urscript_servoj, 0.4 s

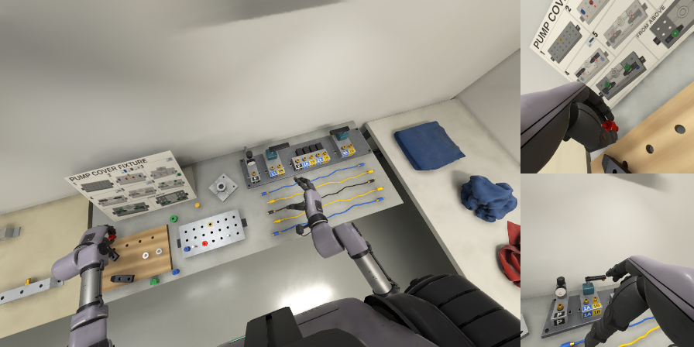R joints -40 17 136 163 34 -108, 341 -196 1090, 57 32 -75, 75 -57 33, 96, tips 15 -12 123, 26 105 124, 5 106 125, -16 106 122, -40 102 103. L joints -1 40 69 40 -35 -16, 431 616 932, 0 21 -98, -100 0 0, 17, tips 15 -29 124, 22 -60 125, 5 -62 125, -12 -41 57, -27 -39 52. Torso joints 678. Base. Camera 213 -17 1765, 35 -11 -93, -30 -95 0
servoj([-0.7004, 0.2959, 2.3813, 2.8407, 0.5868, -1.8886]) # right
rq_move(0) # right
set_thumb([0.015, -0.012, 0.123]) # right
set_index([0.026, 0.105, 0.124]) # right
set_middle([0.005, 0.106, 0.125]) # right
set_ring([-0.016, 0.106, 0.122]) # right
set_little([-0.040, 0.102, 0.103]) # right
servoj([-0.0180, 0.6919, 1.2129, 0.6932, -0.6096, -0.2876]) # left
rq_move(210) # left
set_thumb([0.015, -0.029, 0.124]) # left
set_index([0.022, -0.060, 0.125]) # left
set_middle([0.005, -0.062, 0.125]) # left
set_ring([-0.012, -0.041, 0.057]) # left
set_little([-0.027, -0.039, 0.052]) # left
set_torso([0.678])
set_base([0.000, 0.000, 0.0000])

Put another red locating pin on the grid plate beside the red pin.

servoj([-0.7008, 0.2926, 2.3812, 2.8382, 0.5858, -1.8901]) # right
servoj([-0.1155, 0.7509, 1.3193, 0.6987, -0.6067, -0.1954]) # left
rq_move(251) # left
set_thumb([0.017, -0.047, 0.119]) # left
set_index([0.021, -0.052, 0.123]) # left
set_middle([0.005, -0.055, 0.122]) # left
set_ring([-0.012, -0.043, 0.056]) # left
set_little([-0.027, -0.040, 0.051]) # left
set_base([0.000, 0.000, -0.0003])
